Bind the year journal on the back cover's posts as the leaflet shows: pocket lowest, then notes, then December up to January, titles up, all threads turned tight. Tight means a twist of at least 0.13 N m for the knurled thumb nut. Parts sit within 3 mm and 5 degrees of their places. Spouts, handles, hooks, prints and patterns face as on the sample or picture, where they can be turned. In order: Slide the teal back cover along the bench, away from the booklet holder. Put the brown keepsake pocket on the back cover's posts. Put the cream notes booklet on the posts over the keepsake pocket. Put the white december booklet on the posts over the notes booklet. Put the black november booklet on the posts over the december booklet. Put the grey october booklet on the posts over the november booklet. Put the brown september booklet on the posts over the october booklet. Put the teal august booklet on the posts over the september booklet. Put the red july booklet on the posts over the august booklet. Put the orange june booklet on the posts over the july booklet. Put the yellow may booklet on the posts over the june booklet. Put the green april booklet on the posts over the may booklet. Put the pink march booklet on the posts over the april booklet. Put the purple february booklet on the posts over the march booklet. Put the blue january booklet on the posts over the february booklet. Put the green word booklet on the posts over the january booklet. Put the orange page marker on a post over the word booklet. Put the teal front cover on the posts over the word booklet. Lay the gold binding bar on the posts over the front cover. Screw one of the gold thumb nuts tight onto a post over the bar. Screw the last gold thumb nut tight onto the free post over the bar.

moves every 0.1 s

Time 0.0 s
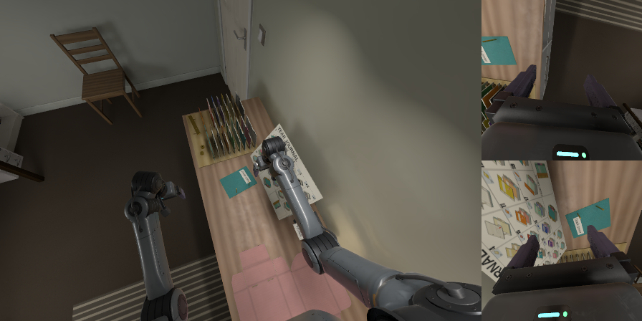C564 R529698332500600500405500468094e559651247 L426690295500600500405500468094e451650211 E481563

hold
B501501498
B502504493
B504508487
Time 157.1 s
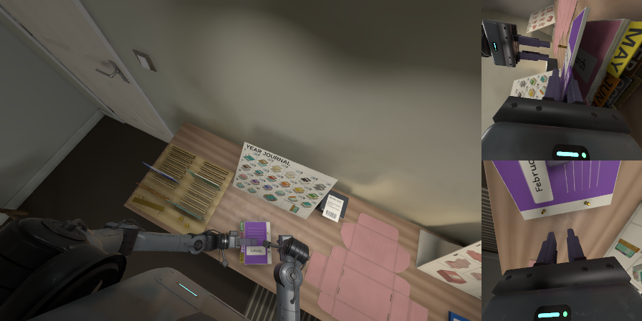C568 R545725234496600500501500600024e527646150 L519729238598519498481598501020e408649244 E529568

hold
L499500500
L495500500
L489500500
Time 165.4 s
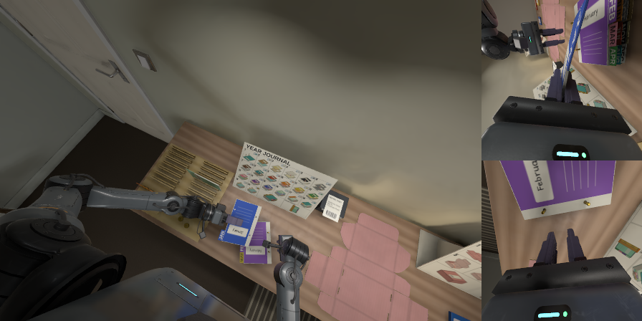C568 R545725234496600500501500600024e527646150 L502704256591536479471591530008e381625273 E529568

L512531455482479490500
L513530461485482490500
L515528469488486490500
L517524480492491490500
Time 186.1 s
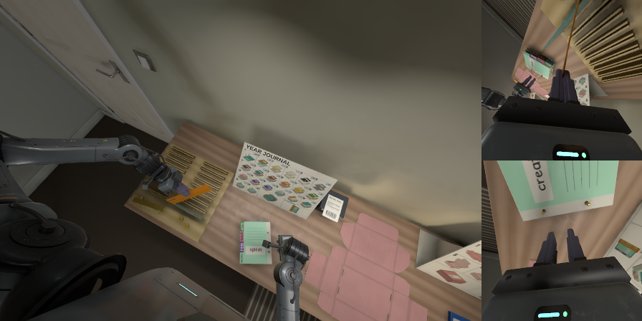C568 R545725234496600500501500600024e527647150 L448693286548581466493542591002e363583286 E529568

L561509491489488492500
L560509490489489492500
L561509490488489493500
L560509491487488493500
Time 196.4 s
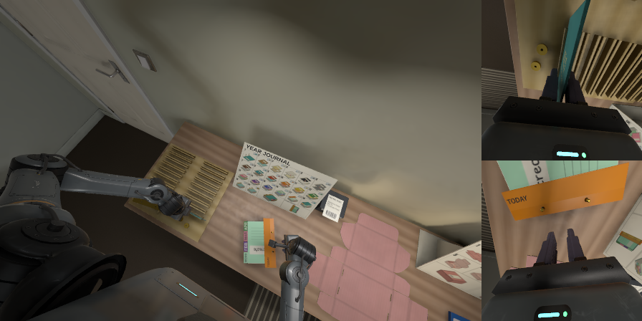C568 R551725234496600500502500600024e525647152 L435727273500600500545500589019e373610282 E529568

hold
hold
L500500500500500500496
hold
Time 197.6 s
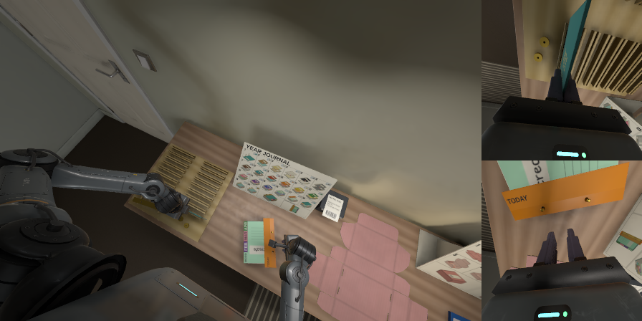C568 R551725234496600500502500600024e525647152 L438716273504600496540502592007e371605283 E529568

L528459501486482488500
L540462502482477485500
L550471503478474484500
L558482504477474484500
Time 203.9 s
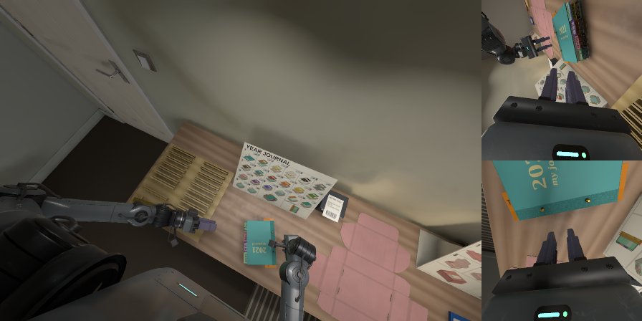C568 R550725234496600500502500600024e525647152 L471702256587546483466581549021e363609265 E529568

L439505516513517517500
L439504517514518516500
L438504517514518516500
L438504517514519516500
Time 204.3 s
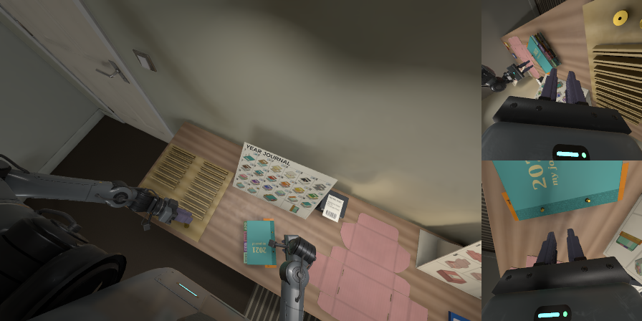C568 R551725235496600500502500600024e525647152 L443704263566571475465558573021e359588276 E529568

L438504517514520515500
L438504518514520515500
L439504518514520515500
L440506518514520514500
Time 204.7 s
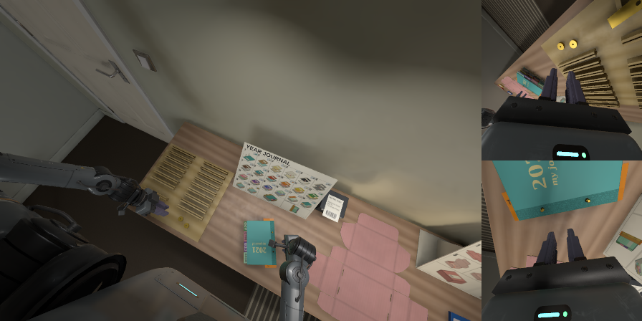C568 R550725234496600500502500600024e525647152 L415706271539589476480533592021e359574281 E529568

L444512517514521513500
L450520515514521513500
L457529514513520512500
L463534513512519511500
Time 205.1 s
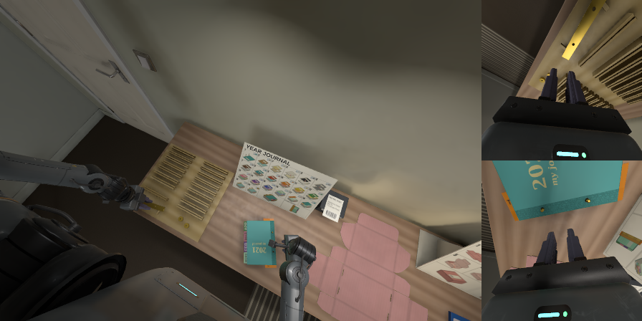C568 R550725234496600500502500600024e525647152 L393714279515598487507512599021e359574281 E529568

L469534511511517509500
L474530509509515508500
L481521506506511507500
L489513504504507504500
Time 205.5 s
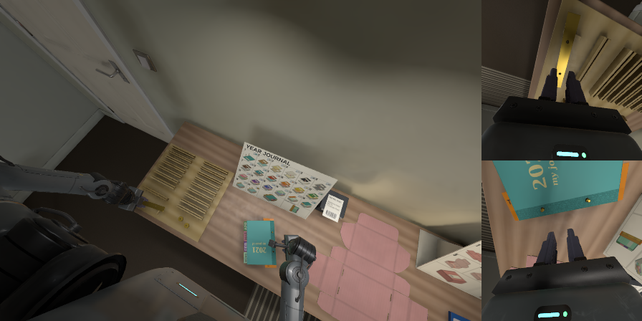C568 R551725234496600500502500600024e525647152 L381727283502600498528501596021e358585277 E529568

L495506502
hold
hold
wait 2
R499500501 L500500501
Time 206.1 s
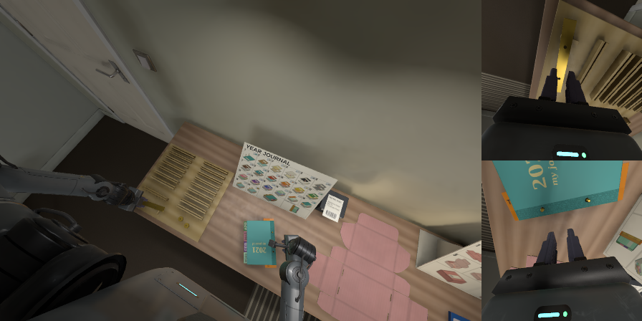C568 R551725234496600500502500600024e525647152 L380728283500600500531500595021e358586276 E529568

R498500502 L498500503 B499498500
R497500504 L497500504 B498495500
R496500504 L496500504 B498493500
R494500506 L494500507 B497491500
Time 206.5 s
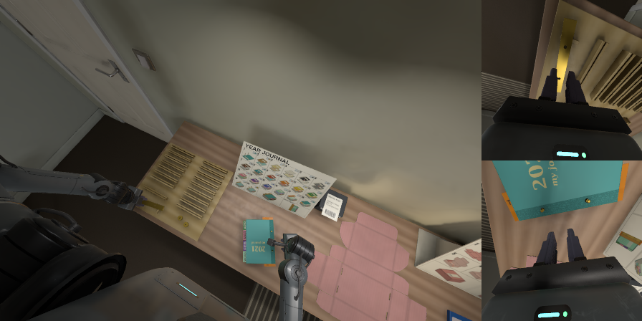C568 R551725238496600500502500600024e528648155 L380729287501600500531500595021e360586279 E529568

R492500509 L492500510 B497490500
R491500509 L492500509 B496488500
R491500511 L491500510 B495487500
R491500511 L490500511 B495486500
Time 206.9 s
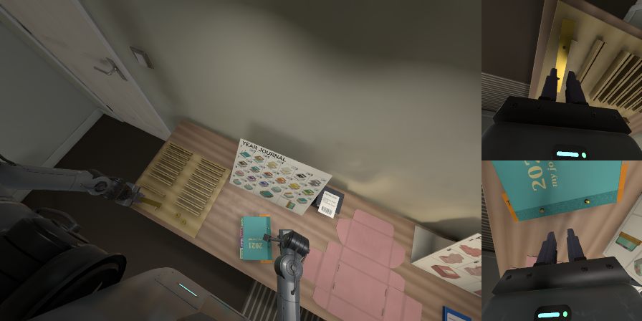C568 R547725240496600500501500600024e530649154 L376728288500600500531500595021e360586275 E529568

R490500511 L490500511 B495486500
R490499512 L490500512 B495486501
R490500511 L490500511 B496486501
R491500510 L491500510 B496487500
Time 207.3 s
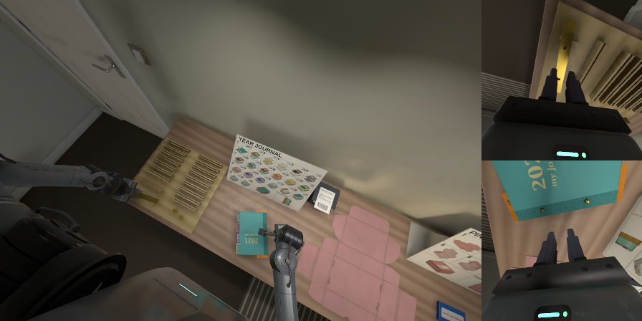C568 R541724244496600500502500600024e531648158 L371727293500600500531500595021e359584277 E529568

R492500510 L492500510 B496488500
R491500508 L492500508 B496490500
R493500507 L493500507 B497491500
R495500505 L496500505 B498493500
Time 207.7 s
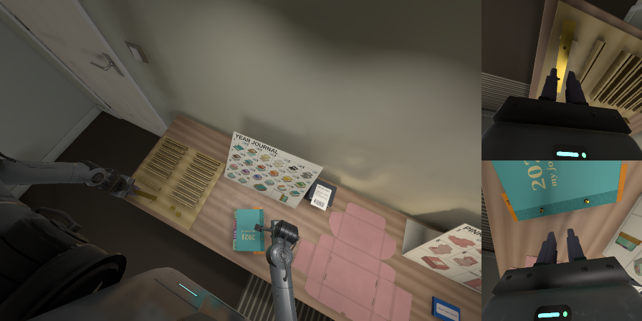C569 R538726247496600500501500600024e532652160 L367730295500600500530500595021e359587275 E529568

R498500503 L497500503 B499495500
R498500502
L499500501
hold
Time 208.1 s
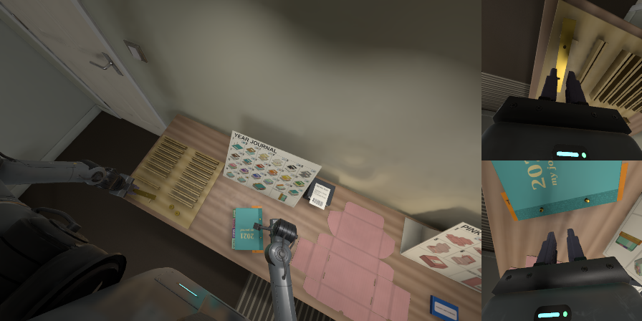C568 R535722255496600500502500600024e530647168 L364725304500600500531500595021e357583283 E529568

hold
L500501500500500500522
L500504500
L500508499
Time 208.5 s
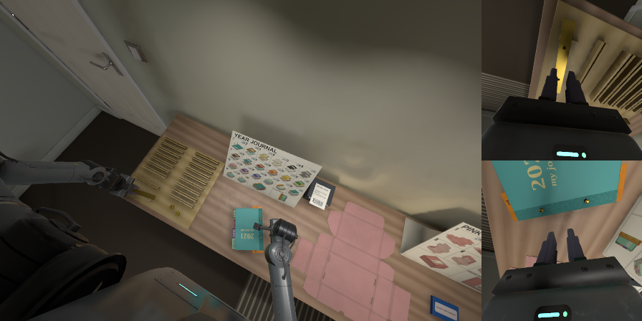C568 R535722255496600500502500600024e530647168 L364726304500600500531500595021e357584282 E529568

L500514499
L499520499500499500500
L499522499
L499521499500499501500
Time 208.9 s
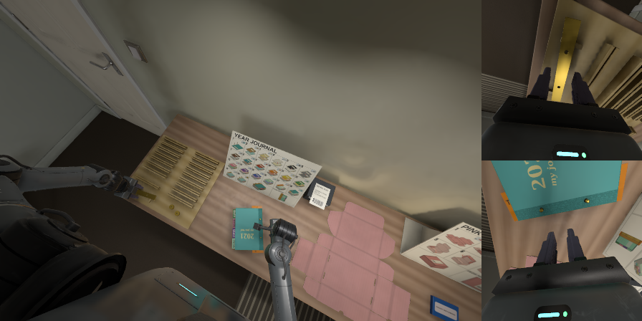C568 R535722255496600500502500600024e530647168 L364735304500600500530500595043e359592280 E529568

L499516500
L500511500
hold
hold
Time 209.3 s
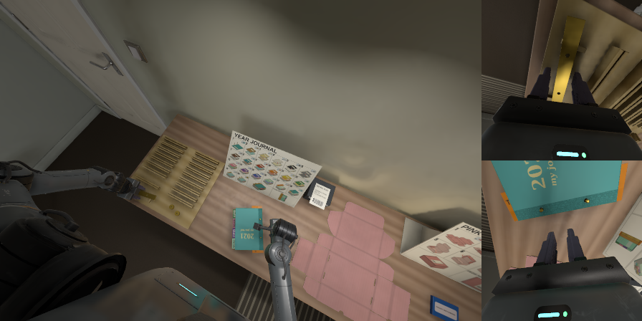C568 R535722255496600500502500600024e530647168 L364739303500600500530500595043e361598279 E529568

hold
L500500500
L500500500500500500492
hold
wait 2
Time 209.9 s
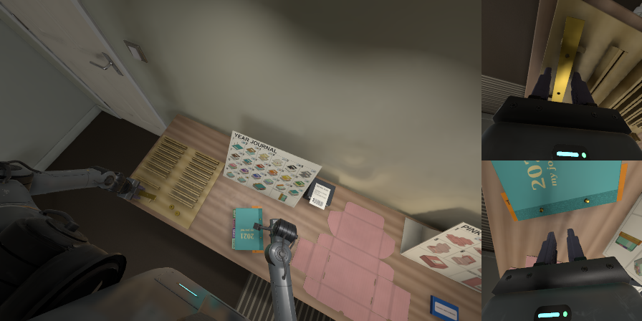C568 R535722255496600500502500600024e530647168 L364739304500600500530500595035e360598279 E529568

hold
L500500500500500500492
hold
L500500500500500500492
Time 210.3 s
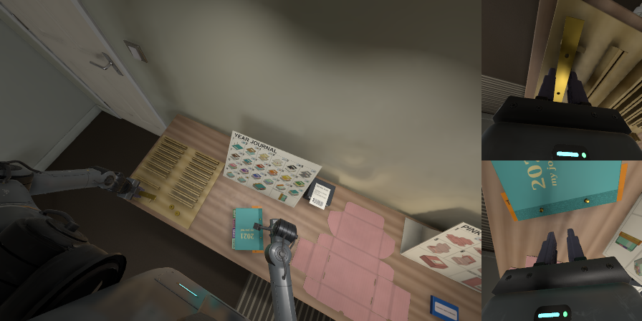C568 R535722255496600500502500600024e530647168 L364739304500600500530500595024e360598279 E529568

hold
hold
R499500500
R496499499502497499500 L501497500500500500492
R493498498505492497500 L504492499
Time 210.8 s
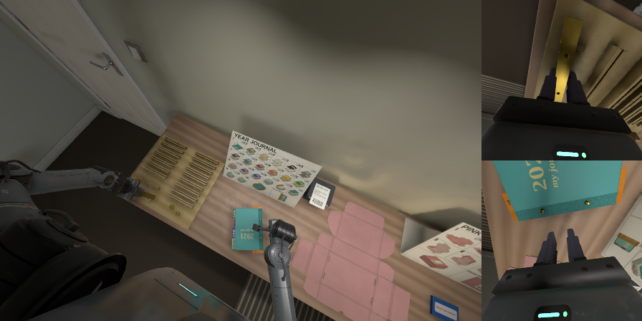C568 R534721255497600503498497600024e530647167 L364738304500600500530500595024e360597279 E529568

R486497496510485498500 L512485497500503500500
R478495494515479500500 L522479495500505499500
R472493492519475498500 L535477492500508500500
R469492492521472494500 L548478489500511500500
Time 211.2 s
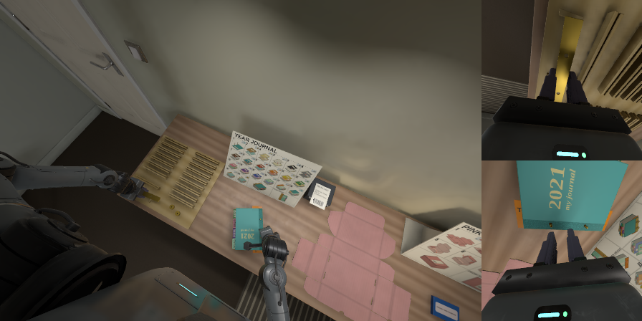C568 R523719252496597526465475590024e529643153 L376729301499600500539500592024e358589281 E529568

R470493492522471490500 L558485487500513499500
R470495492522472487500 L562490487500514499500
R470499491521474483500e521492485 L564494486499514500500
R472502491521477480500e507495491 L564495486500514500500
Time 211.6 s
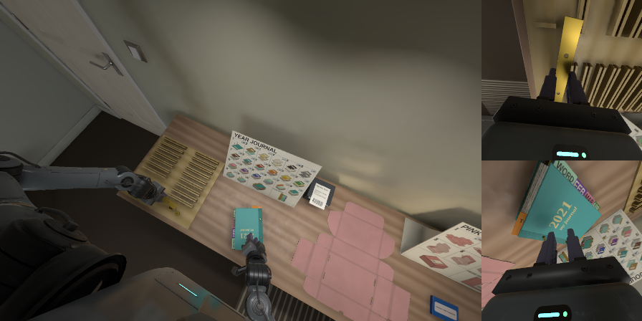C568 R510717248500584555426464556024e541639143 L404725294500600500558500582024e360592282 E529568

R473504491520479477500 L564495486500515500500
R474504491518481474500 L564495486500515500500
R476503493515484474500 L565495487500514500500
R480503494512488476500 L564496486499514500500
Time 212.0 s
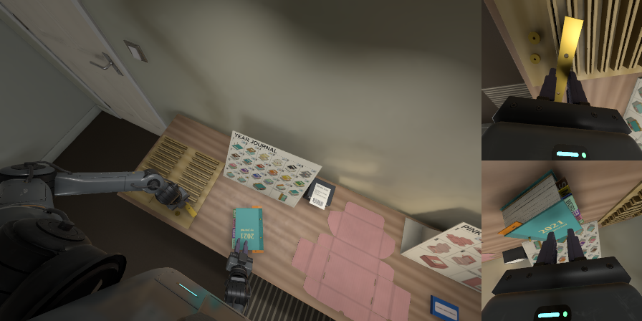C568 R499719244511565575404487526024e537639143 L432722288500600500575500567024e367607282 E529568

R486502496508492482500 L565496485500514500500
R491501497505496489500 L564495485500514500500
R497501499502498495500 L565495485500515500500
L564495486500515500500
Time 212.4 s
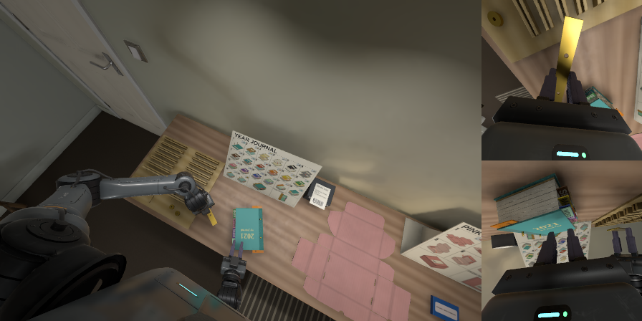C568 R496719243516558580402500519024e531640145 L461720281500600500588500548024e385625282 E529568

R501500500500500500500 L564495486500514500500
L563495486499514500500
L560497485499514500500
L555499483500513500500
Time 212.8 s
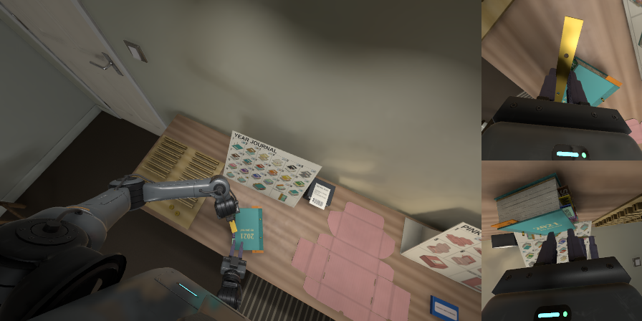C568 R496719243516558580402500520024e531640145 L488719275500600500596500528024e411637282 E529568

L548501481500512500500
L541503479500511500500
L536505479500511499500
L533506478500511499500
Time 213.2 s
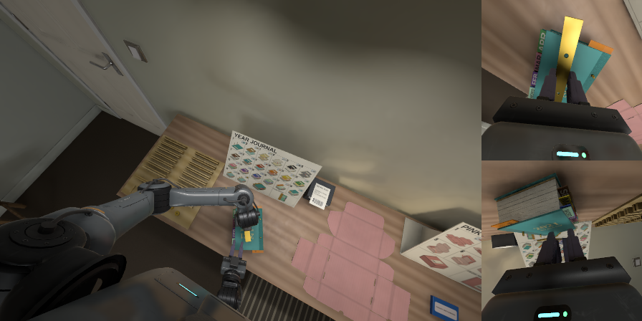C568 R496719243516558580402500520024e531640145 L506721265500600500599500510024e431641280 E529568

L529506480500509500500
L526505483500508500500
L518503488500506500500
L510501493500503500500
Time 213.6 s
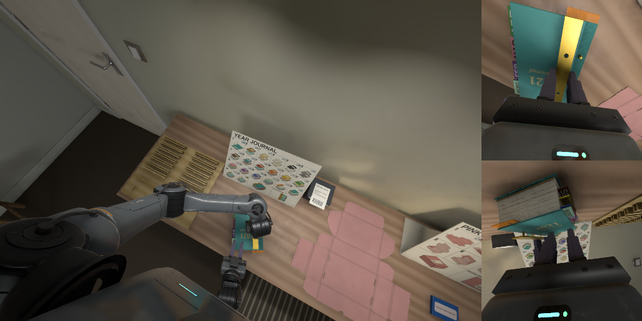C568 R496719243516558580402500520024e531640145 L516723259500600500600500500024e442641278 E529568

L504501497
hold
hold
L500499500
L501499500
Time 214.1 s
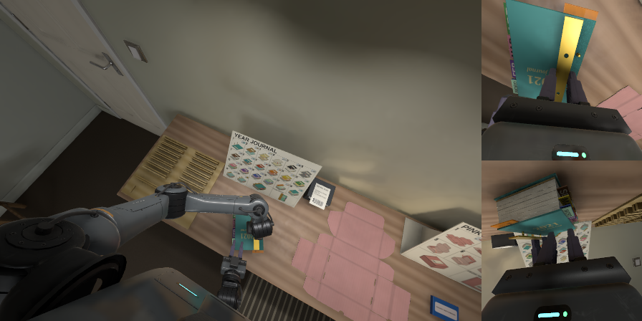C568 R496719243516558580402500520024e531640145 L517723258500600500600500500024e444641277 E529568

L507500500
L513501500500501500500
L514500500
L511500501
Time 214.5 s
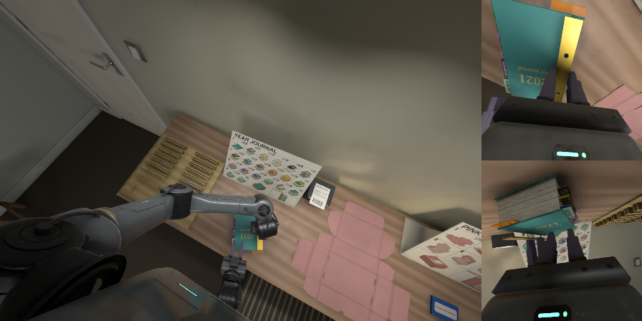C568 R496719243516558580402500520024e531640145 L521723258500600500600500499024e448640277 E529568

L506502501
L502504500
L500506500
L500508500
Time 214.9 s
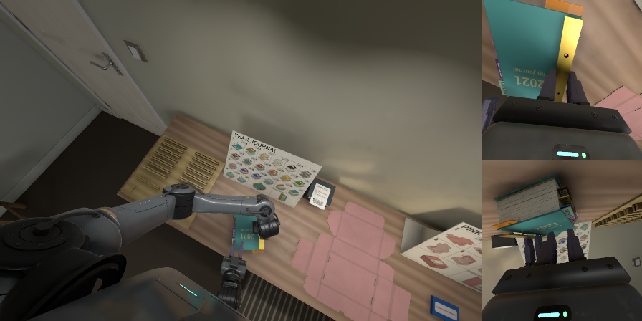C568 R496719243516558580402500520024e531640145 L522725259500600500600500498024e450640277 E529568

L500506500
L500503500
L500501500
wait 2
L500501500501500500514
hold
R500500500
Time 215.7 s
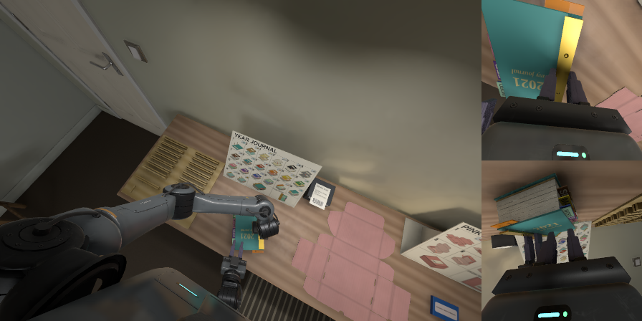C568 R496719243516558580402500520024e531640145 L522727258500600500600500499024e450640277 E529568

hold
hold
hold
L499498500
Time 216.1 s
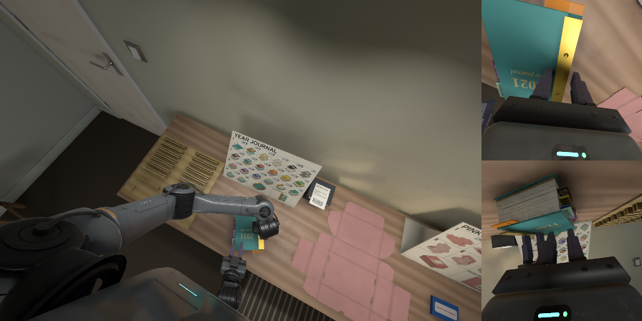C568 R496719243516558580402500520024e531640145 L523727258500600500600500499038e450640277 E529568

L499495501
L494490503500497500500
L487485508500492500500
L477485516500485500500
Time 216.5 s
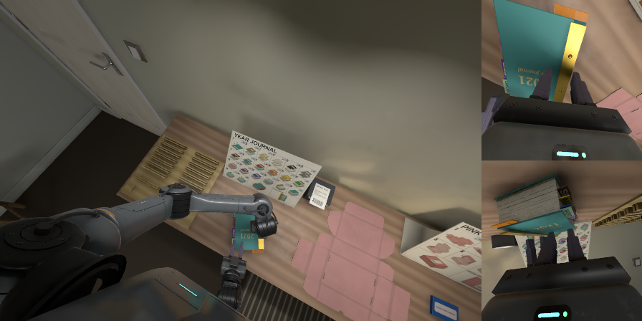C568 R496719243516558580402500520024e531640145 L520723260500600500600500504038e446641277 E529568

L467487526500479500500
L459491534500473500500
L454496539500470500500
R500500502 L451501537500469500500
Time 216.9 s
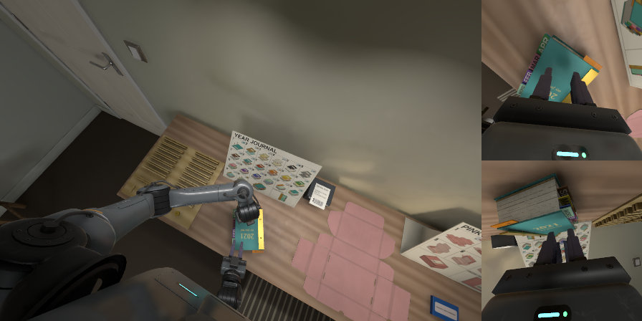C568 R496719243516558580402500519024e531640145 L503718274500600500591500542038e428642278 E529568

R501500504 L448504529500470500500
R502501509 L445505518500473500500
R503501516 L442507508500475500500
R504501523 L439509500500477500500
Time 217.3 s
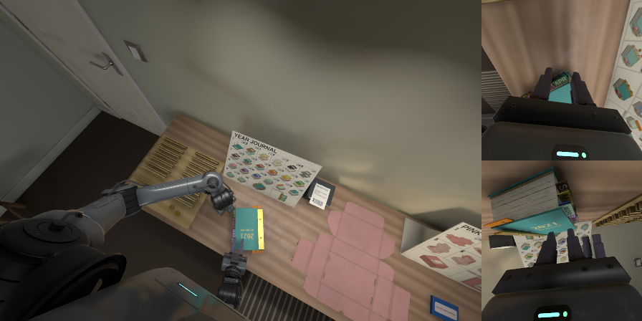C568 R497720248516558580402500520024e531641148 L478721283500600500565500576038e403638276 E529568

R505502526 L438509495500478500500
R505503525 L437509493500478500500
R505504522 L437510493500479500500
R503505516 L437510493500479500500
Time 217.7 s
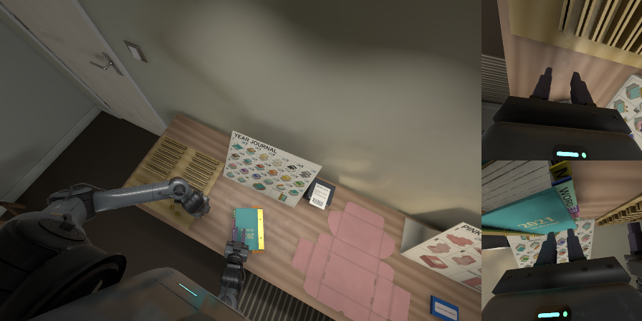C568 R499721258516558580402500520024e530643154 L450725281500600500536500593038e378626271 E529568

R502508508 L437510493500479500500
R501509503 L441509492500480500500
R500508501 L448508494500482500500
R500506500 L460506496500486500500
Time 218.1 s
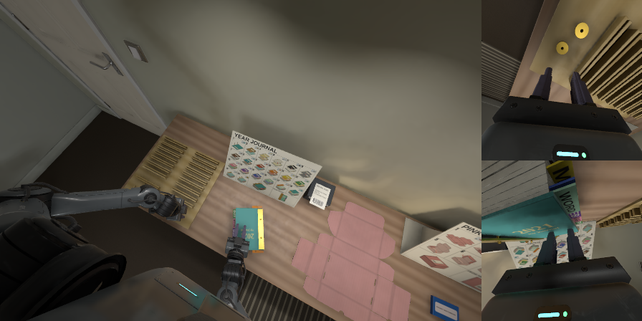C568 R499725261516558580402500520024e529644157 L424729278500600500506500600038e364611269 E529568

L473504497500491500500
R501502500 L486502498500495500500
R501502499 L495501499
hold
